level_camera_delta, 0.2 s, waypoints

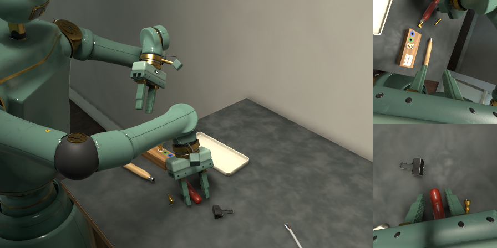R 9 725 778, 17 94 -29, -88 1 -48, 44. L -135 577 995, -15 72 -67, -49 -65 -59, 34. Camera 740, -1 54 84, 100 2 0

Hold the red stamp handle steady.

R501500500499500499467 L499499500500500499500
